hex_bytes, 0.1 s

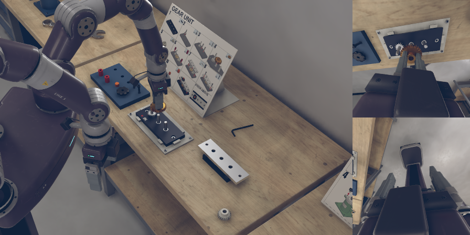R -185 920 782, 0 100 0, -25 0 -97, 94. L -65 1136 1292, 0 100 -1, 29 -1 -96, 23. Base. Camera 1256, 0 68 73, 100 0 0

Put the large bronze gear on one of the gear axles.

80080080080080080000080A80686B81181F7E9FFF800800800
